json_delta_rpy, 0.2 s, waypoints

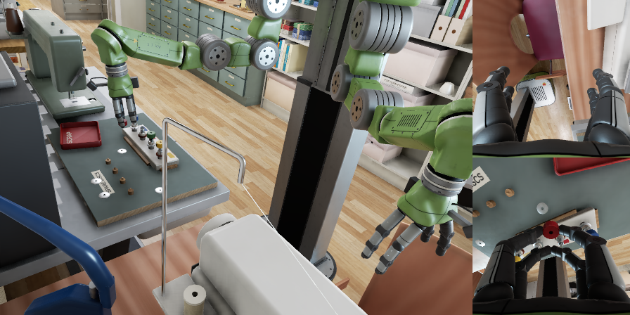R 514 -289 121, -14 6 -99, -41 -91 0, 19, tips 18 -18 146, 18 18 146, -18 5 142, -18 -6 142. L 333 526 181, 0 0 -100, 96 -28 0, 126, tips 18 74 147, 18 -74 147, -18 -74 147, -18 74 147. Base. Camera 904 659 625, -58 -63 -52, -78 61 12

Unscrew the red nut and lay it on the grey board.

{"right": {"position": {"x": 85.1, "y": 3.6, "z": -30.5}, "rotation": {"roll": 0.1, "pitch": -0.7, "yaw": -43.7}, "grip": 0.03, "thumb": {"thumb_x": 0.0, "thumb_y": 15.8, "thumb_z": -6.9}, "index": {"index_x": -1.0, "index_y": -23.0, "index_z": -10.0}, "middle": {"middle_x": 0.0, "middle_y": -10.0, "middle_z": -5.0}, "ring": {"ring_x": 0.0, "ring_y": 9.2, "ring_z": -4.2}}, "left": {"position": {"x": -0.4, "y": 0.0, "z": 0.5}, "rotation": {"roll": -0.2, "pitch": 0.3, "yaw": -0.8}}, "base": {"forward": -0.5, "left": 0.0, "turn_left": 0.0}}
